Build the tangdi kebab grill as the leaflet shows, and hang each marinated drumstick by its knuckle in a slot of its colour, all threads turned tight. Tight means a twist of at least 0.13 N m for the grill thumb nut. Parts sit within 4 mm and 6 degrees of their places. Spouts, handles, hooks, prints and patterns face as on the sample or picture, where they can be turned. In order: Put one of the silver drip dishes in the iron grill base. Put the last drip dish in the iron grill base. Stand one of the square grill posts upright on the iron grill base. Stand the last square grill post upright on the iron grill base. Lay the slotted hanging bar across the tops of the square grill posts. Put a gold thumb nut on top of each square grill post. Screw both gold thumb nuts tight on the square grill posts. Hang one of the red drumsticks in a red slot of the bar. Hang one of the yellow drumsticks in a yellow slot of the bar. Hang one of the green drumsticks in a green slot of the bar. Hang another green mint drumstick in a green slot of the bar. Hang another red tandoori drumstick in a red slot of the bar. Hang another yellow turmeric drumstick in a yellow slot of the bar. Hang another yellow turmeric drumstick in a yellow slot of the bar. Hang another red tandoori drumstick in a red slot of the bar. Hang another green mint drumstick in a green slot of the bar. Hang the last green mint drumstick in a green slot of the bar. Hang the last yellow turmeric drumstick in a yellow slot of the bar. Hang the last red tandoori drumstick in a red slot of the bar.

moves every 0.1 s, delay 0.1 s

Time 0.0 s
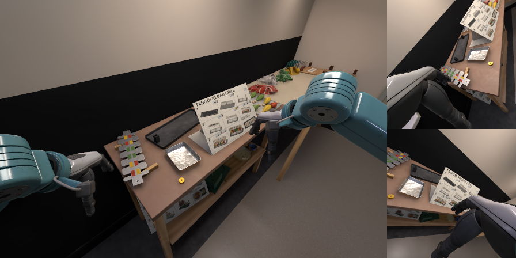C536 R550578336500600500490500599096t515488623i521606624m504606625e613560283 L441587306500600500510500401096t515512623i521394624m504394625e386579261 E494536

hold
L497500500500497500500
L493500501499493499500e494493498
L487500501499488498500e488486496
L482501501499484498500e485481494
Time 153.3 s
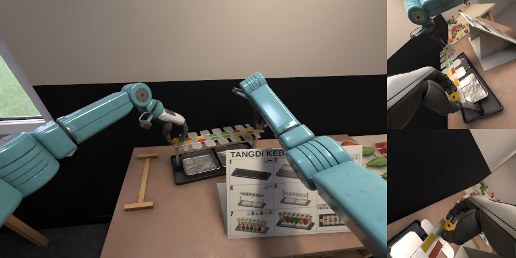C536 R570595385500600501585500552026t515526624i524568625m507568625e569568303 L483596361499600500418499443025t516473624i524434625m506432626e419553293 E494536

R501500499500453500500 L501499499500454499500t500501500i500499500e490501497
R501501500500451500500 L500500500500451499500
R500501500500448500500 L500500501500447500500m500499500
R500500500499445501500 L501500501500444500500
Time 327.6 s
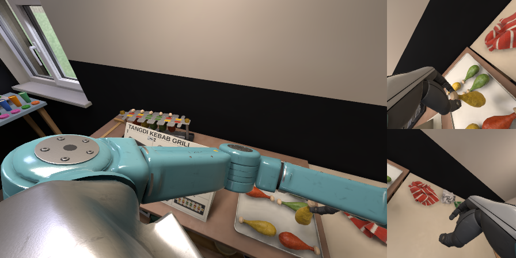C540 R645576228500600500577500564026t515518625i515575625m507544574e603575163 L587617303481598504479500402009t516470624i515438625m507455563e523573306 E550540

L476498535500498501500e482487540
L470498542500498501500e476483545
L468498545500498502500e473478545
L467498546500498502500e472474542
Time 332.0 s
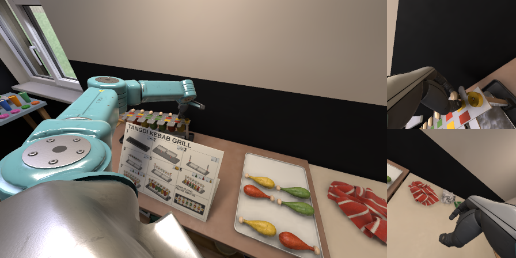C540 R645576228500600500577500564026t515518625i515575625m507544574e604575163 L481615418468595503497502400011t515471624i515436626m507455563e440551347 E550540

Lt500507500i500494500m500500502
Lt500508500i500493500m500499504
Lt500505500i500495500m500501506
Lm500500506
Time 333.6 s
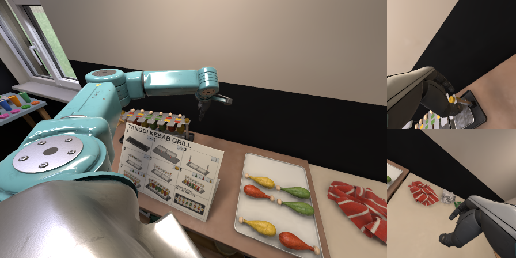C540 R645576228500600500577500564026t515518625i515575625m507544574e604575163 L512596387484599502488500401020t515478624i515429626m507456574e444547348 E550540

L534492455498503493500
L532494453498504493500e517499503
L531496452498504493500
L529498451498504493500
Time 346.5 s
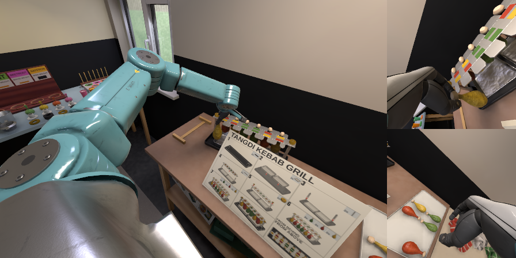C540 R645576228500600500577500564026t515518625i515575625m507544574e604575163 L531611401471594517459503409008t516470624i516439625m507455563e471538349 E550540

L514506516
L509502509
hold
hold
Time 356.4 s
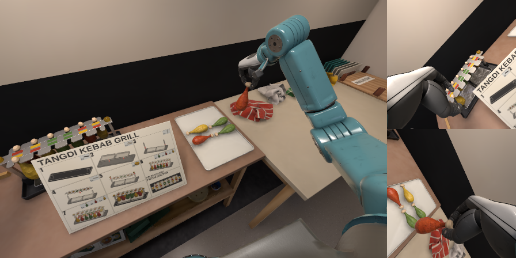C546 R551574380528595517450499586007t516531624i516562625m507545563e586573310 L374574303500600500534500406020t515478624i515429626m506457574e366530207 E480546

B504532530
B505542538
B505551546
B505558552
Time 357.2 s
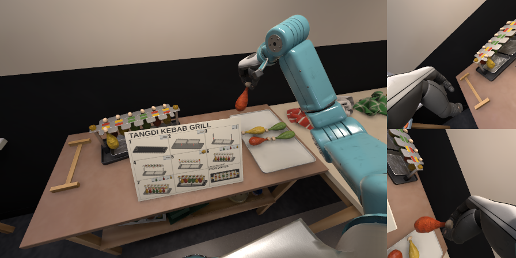C546 R551574380528595517450500586007t516531624i516562625m507545563e588573310 L374574303500600500534500406020t515478624i515429626m506457574e367530208 E480546

B505561556
B505557551
B505550545
R502500500 B504541538
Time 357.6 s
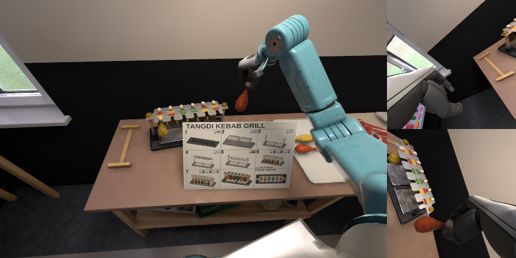C546 R551574380528594517450500586007t516531624i516562625m507545563e584573311 L374574303500600501534500406020t515478624i515429626m506457574e366530205 E480546

B503531529
B503521520
B502510509
hold
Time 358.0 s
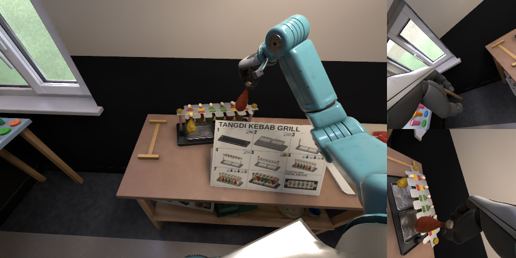C546 R551574380528594517450500586007t516531624i516562625m507545563e588573311 L374574303500600501534501406020t515478624i515429626m506457574e368530208 E480546

hold
hold
hold
Rt500506499i501493498
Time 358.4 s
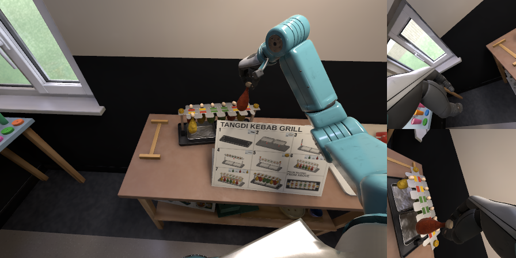C546 R551574380528594517450499586007t516531624i516562625m507545563e588573310 L374574303500600500534500406020t515478624i515429626m506457574e367530208 E480546

hold
hold
R488500499500502500500
R474500499501505499500
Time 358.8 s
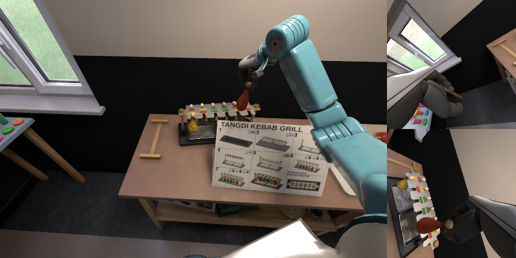C546 R549574380528595517450499587007t516531624i516562625m507545563e586573311 L374574303500600500534500406020t515478624i515429626m506457574e367530208 E480546

R460501499501507498500
R453503497501509498500
R450508492501509498500
R451514487501510498500
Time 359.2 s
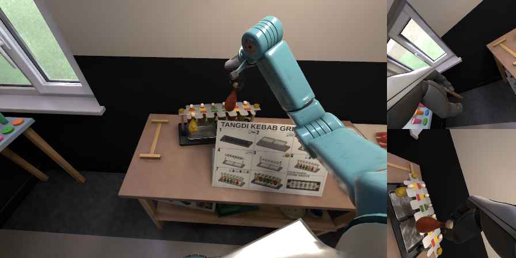C546 R534575378532594515460499591007t516531624i516562625m507545563e572573316 L374574303500600500534500406020t515478624i515429626m506457574e367530208 E480546

R455521482501509499500
R461527478501508499500
R467533476501509498500
R472537480501510498500
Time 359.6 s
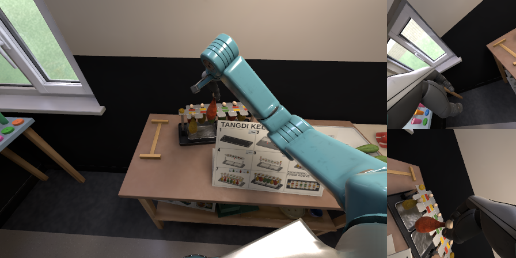C546 R516585371536593512472499596007t516531624i516562625m507545563e560579314 L374574303500600500534500406020t515478624i515429626m506457574e367530208 E480546

R482541494502513497500
R493543509502516497500
R502541522502517497500
R507536529502515497500
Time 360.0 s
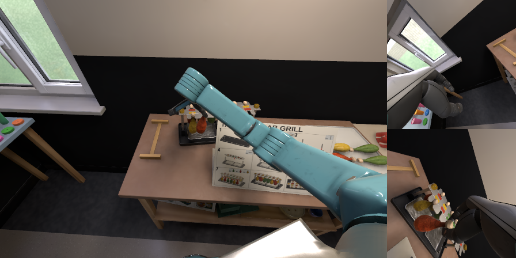C546 R510602370541591506492497600007t516531624i516562625m507545563e552584311 L374574303500600500534500406020t515478624i515429626m506457574e367530208 E480546

R506526531501511498500
R503516529501506499500
R501508525
R500504520
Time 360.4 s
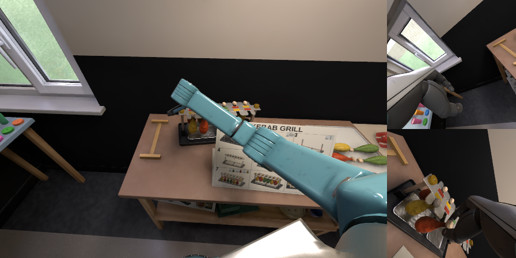C546 R512612382545589501506496600007t516531624i516562625m507545563e546581312 L374574303500600500534500406020t515478624i515429626m506457574e367530208 E480546

R499501512501500501500
hold
hold
hold
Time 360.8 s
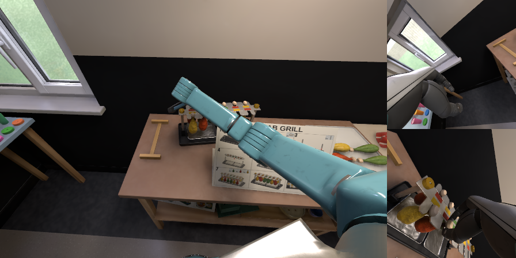C546 R512612386544590501506495600007t516531624i516562625m507545563e544580313 L374574303500600500534500406020t515478624i515429626m506457574e367530208 E480546

hold
hold
R500499500
hold
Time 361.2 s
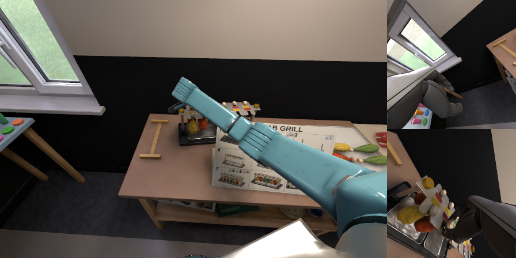C546 R512612386544590502506495600007t516531624i516562625m507545563e544580313 L374574303500600500534500406020t515478624i515429626m506457574e367530208 E480546

hold
R500501501
R499502501t500505499i501495499
Rt500502500i500498500
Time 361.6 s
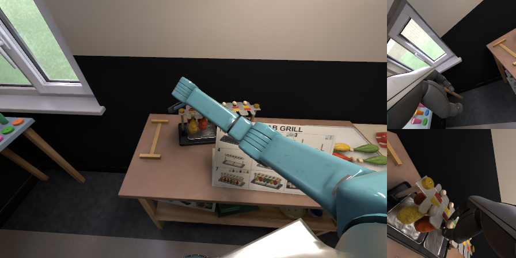C546 R512613386544590501506495600007t516531624i516562625m507545563e544580313 L374574303500600500534500406020t515478624i515429626m506457574e367530208 E480546

Rt500499500i500501500
Rt500499500i500501500
Rt500498500i500502500
Rt500498500i500502500
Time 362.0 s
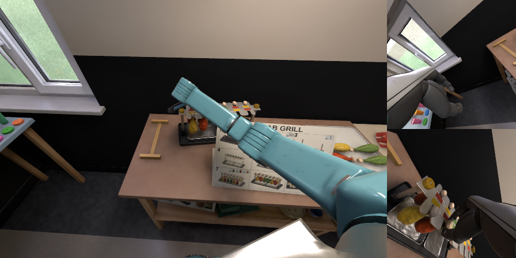C546 R512613386544590502506495600010t516529624i516564625m507545563e544580313 L374574303500600500534500406020t515478624i515429626m506457574e367530208 E480546

Rt500494500i500506500m500500502
Rt500494500i500506500m500499506
Rm500498507
Ri500503500m499499507
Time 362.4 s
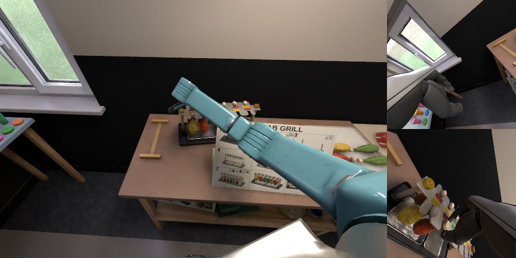C546 R512613386544590502506495600018t516524624i516569625m507544567e544580313 L374574303500600500534500406020t515478624i515429626m506457574e367530208 E480546

Rm499500505
Rm499500504
R500499500
R500491500
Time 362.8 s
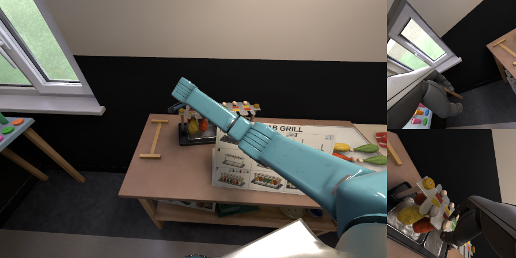C546 R512613386544590502506495600019t516523624i516572625m506543573e544580313 L374574303500600500534500406020t515478624i515429626m506457574e367530208 E480546

R502482500
R511476501499498500500
R522476501499496501500e524495506
R531480502499495501500e534498504
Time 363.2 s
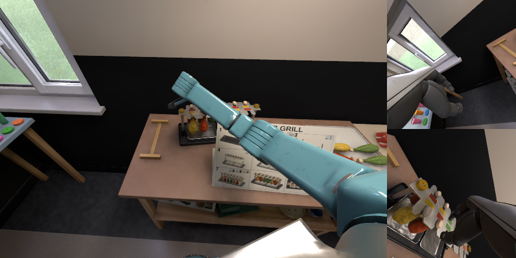C546 R515605386544590502504496600019t516523624i516572625m506543574e549578315 L374574303500600500534500406020t515478624i515429626m506457574e368529208 E480546

R535486502499494501500
R530491501499495501500
R521493501499497501500
R511496501
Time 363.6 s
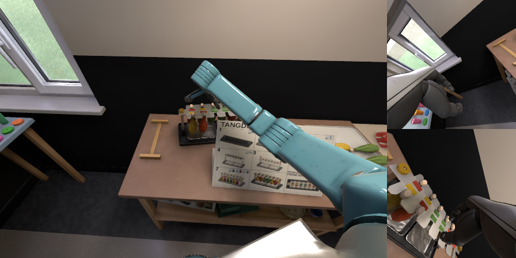C546 R527600387542591504497497600019t516523624i516572625m506543574e561578315 L374574303500600500534500406020t515478624i515429626m506457574e367530208 E480546

R504499501500499500500
hold
hold
hold
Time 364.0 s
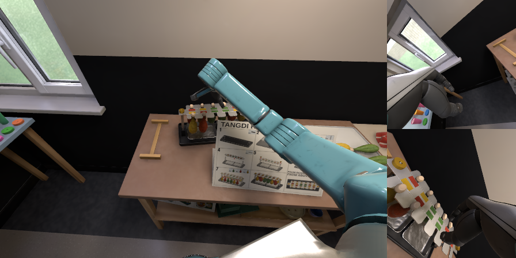C546 R529599387542591505495497600019t516523624i516572625m506543574e562578315 L374574303500600500534500406020t515478624i515429626m506457574e367530208 E480546

hold
hold
B501496496
B502486485
B504472471
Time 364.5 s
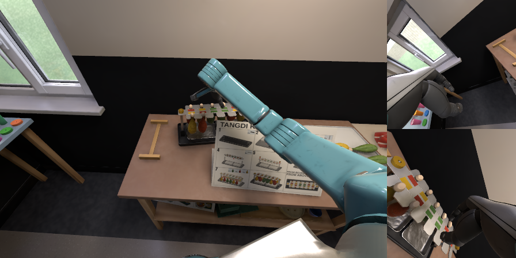C546 R530599387542590505495497600019t516523624i516572625m506543574e561579315 L374574303500600501534500406020t515478624i515429626m506457574e368530206 E480546

B506459458
B507449447
B508442440
B508439437
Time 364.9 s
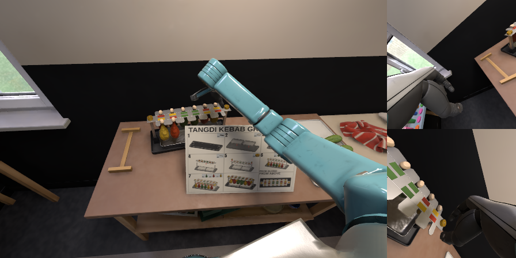C546 R530599387542591505496497600019t516523624i516572625m506543574e562578315 L374574303500600500533500406020t515478624i515429626m506457574e368529208 E480546

B507441438
B507445443
R499499498 B506453451
B505464461
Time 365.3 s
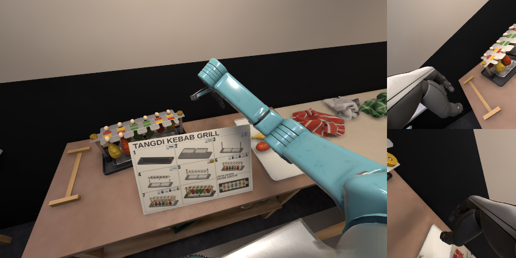C546 R529599387542591505495497600019t516523624i516572625m506543574e562578314 L374574303500600500534500406020t515478624i515429626m506457574e367529208 E480546

B503477474
B502490489
hold
hold
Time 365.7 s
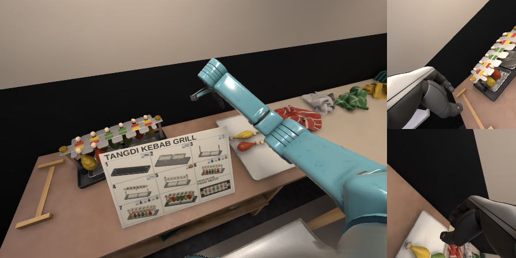C546 R529599387542591505495497600019t516523624i516572625m506543574e562579315 L374574303500600500534500406020t515478624i515429626m506457574e367529208 E480546

hold
hold
hold
hold
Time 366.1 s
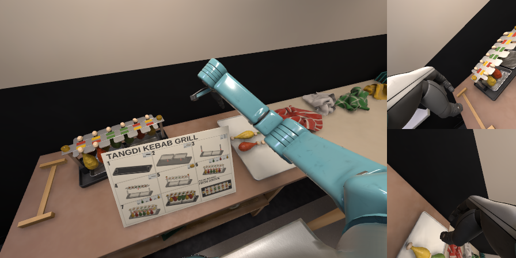C546 R529599387542591505496497600019t516523624i516572625m506543574e562579315 L374574303500600500534500406020t515478624i515429626m506457574e367530208 E480546

hold
R510507501498498501500
R521514501496495501500
R532522502494493502500
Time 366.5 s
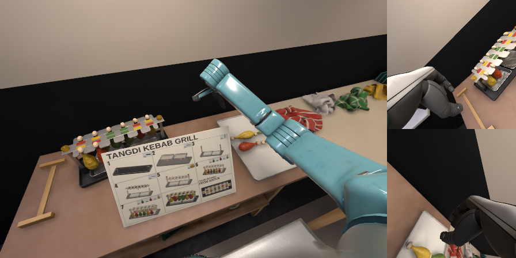C546 R533602387541591503492500600019t516523624i516572625m506543574e566580314 L374574303500600500534500406020t515478624i515429626m506457574e367530208 E480546

R538527503494492503500
R543530503495492503500
R544530502496492503500
R544530502498492503500
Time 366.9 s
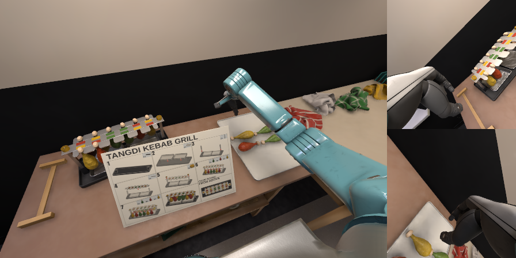C546 R550614388537593501481507598019t516523624i516572625m506543574e580582308 L374574303500600500534500406020t515478624i515429626m506457574e367530208 E480546

R543530502499492503500
R544530502500493503500
R543530502502494502500
R542530502503495501500
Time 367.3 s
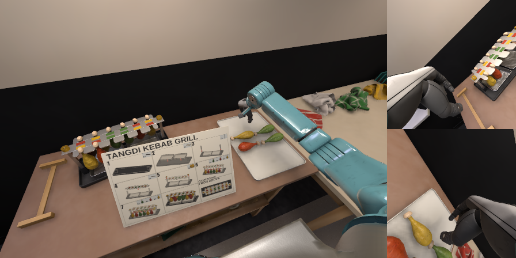C546 R568626389533594505470506595020t516523624i516572625m506543574e592583300 L374574303500600500534500406020t515478624i515429626m506457574e367530208 E480546

R540528501504496501500
R533523501504497501500
R523517500503497500500
R512508500
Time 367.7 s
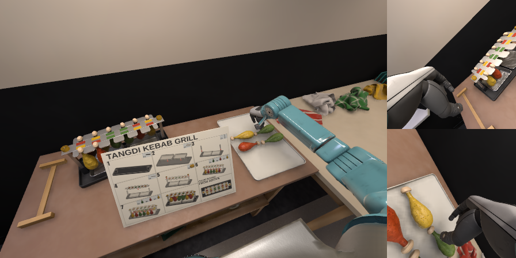C546 R581636390532594511465501594020t516523624i516572625m506543574e598584295 L374574303500600500534500406020t515478624i515429626m506457574e367530208 E480546

R504503500501500500500
hold
hold
hold
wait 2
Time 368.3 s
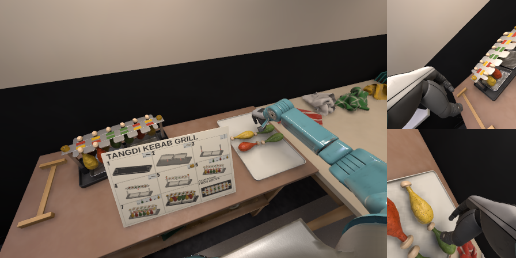C546 R583637390532594512465500594020t516523624i516572625m506543574e599584294 L374574303500600500534500406020t515478624i515429626m506457574e367530208 E480546

hold
hold
R499500500
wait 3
R500510500
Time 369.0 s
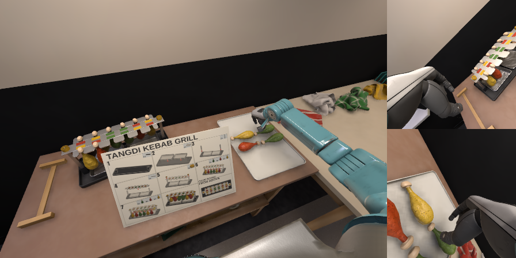C546 R582637390532594512465500594020t516523624i516572625m506543574e599584294 L374574303500600500534500406020t515478624i515429626m506457574e367530208 E480546

R500520500
R500526500500499500500
R500527500
R500525500
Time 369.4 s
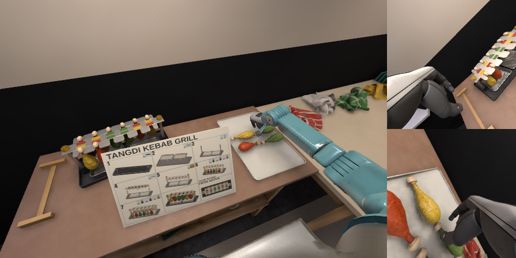C546 R582646390532594512465500594020t516523624i516572625m506543574e595587294 L374574303500600500534500406020t515478624i515429626m506457574e367530208 E480546

R499522499
R500513500
R500505500
Rt499499500
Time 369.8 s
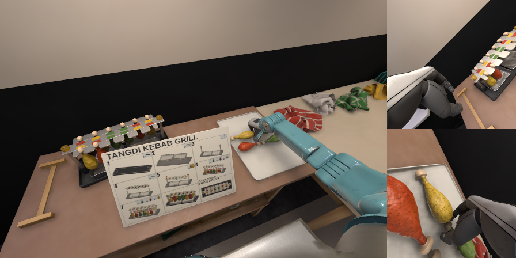C546 R582652390532594512465500594019t516523624i516572625m506543574e593589294 L374574303500600500534500406020t515478624i515429626m506457574e367530208 E480546

Rt499503500i499498500
Rt500505500i500496500
Rt500505500i500495500
Rt500505500i500495500
Rt500504500i500495500
